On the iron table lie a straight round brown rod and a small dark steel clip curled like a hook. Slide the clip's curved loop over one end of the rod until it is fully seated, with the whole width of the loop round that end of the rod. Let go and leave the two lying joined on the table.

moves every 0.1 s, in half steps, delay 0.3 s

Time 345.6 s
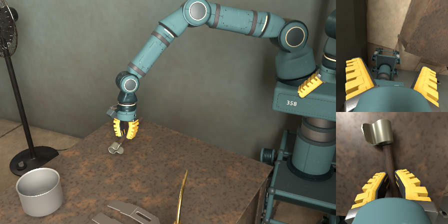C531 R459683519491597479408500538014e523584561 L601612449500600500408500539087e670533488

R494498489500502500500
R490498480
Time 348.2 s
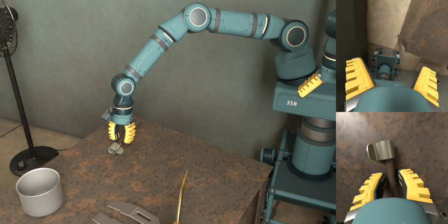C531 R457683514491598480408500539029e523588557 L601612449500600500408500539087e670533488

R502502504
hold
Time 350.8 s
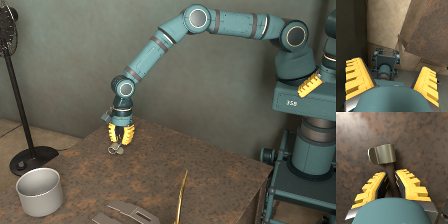C531 R455683510491597478408500539014e522590554 L601612449500600500408500539087e670533488

hold
R502502499500498500519
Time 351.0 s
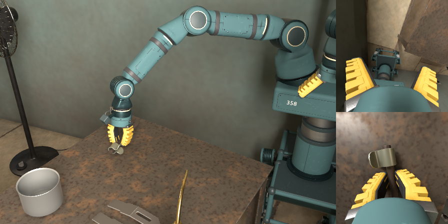C531 R455684509491597478408500539014e522591554 L601612449500600500408500539087e670533488

hold
hold
R500502500
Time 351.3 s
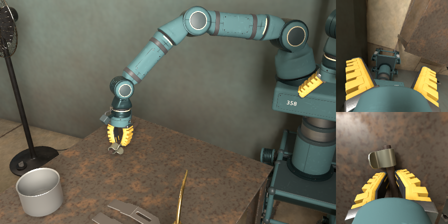C531 R455684509491597478408500539014e522591554 L601612449500600500408500539087e670533488

hold
hold
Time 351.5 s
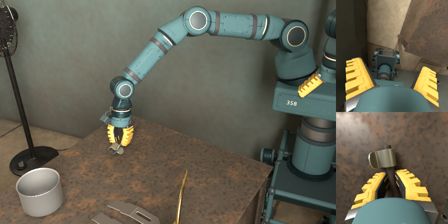C531 R455684509491597479408500539016e522591554 L601612449500600500408500539087e670533488

R500490500
R500470500
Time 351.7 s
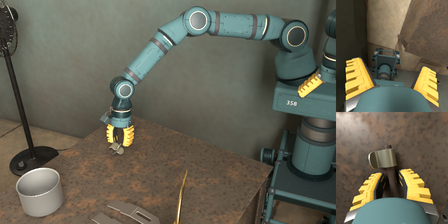C531 R455684509491597478408500538032e522591554 L601612449500600500408500539087e670533488

R497446495504502498508
R494428489509500495500
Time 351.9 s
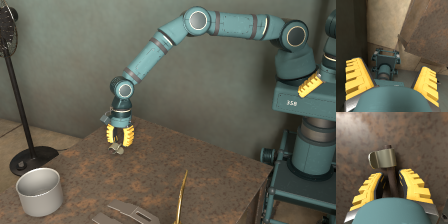C531 R455684509491597478408500538032e522591554 L601612449500600500408500539087e670533488

R491418482517500493516
R489416479522500491500
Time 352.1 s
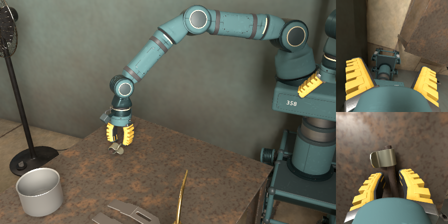C531 R455680509491597479408500539032e523587554 L601612449500600500408500539087e670533488

R491426478522500491503
R493448483517500493500
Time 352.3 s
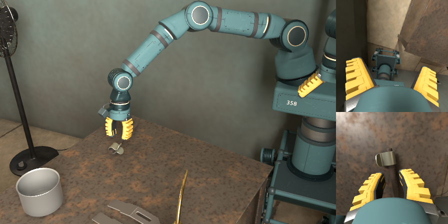C531 R454671508493598483408500539039e525584551 L601612449500600500408500539087e670533488

R497472490509500495500
R498488496
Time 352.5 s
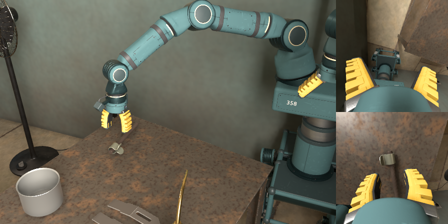C531 R453662505496600491408500539053e526585545 L601612449500600500408500539087e670533488

R500498500502500499500
hold
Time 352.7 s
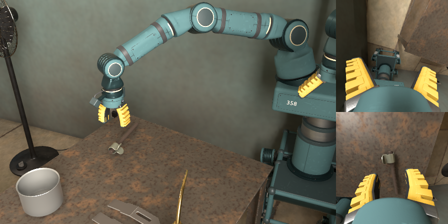C531 R453657504498600496408500539053e526586543 L601612449500600500408500539087e670533488

hold
R500500500
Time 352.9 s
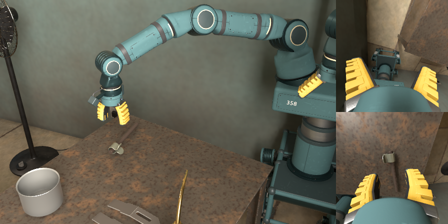C531 R453657504499600497408500539053e526587543 L601612449500600500408500539087e670533488

hold
hold
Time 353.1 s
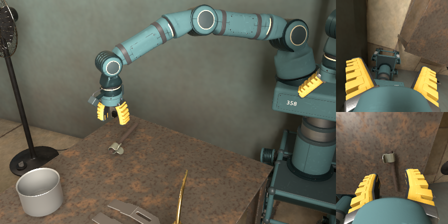C531 R453657503499600497408500539053e526587542 L601612449500600500408500539087e670533488

hold
hold
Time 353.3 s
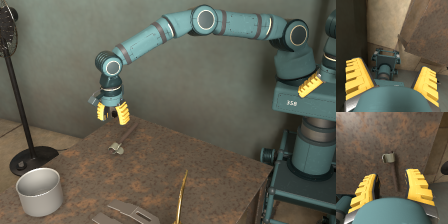C531 R453657503499600497408500539053e526587542 L601612449500600500408500539087e670533488

hold
hold
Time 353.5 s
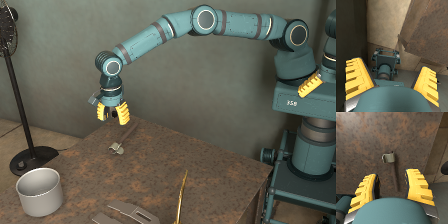C531 R453657503499600497408500539053e526587542 L601612449500600500408500539087e670533488

hold
hold
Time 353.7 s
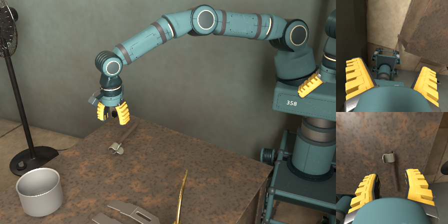C531 R453657503499600497408500539053e526587542 L601612449500600500408500539087e670533488

done
